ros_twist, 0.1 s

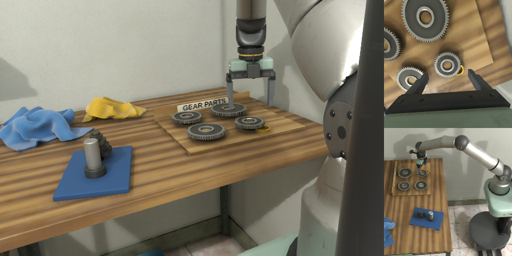R 619 -252 89, 0 0 -100, -40 -92 0, 98. Base. Camera -121 257 357, 85 -38 -35, -42 -90 -5

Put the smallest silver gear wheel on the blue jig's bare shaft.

twist: {linear: {x: 0.029, y: -0.005, z: -0.117}, angular: {x: 0.00, y: 0.00, z: 0.00}}
gripper: {position: 0.098}
cmd_vel: {linear: {x: 0.000, y: 0.000}, angular: {z: 0.00}}
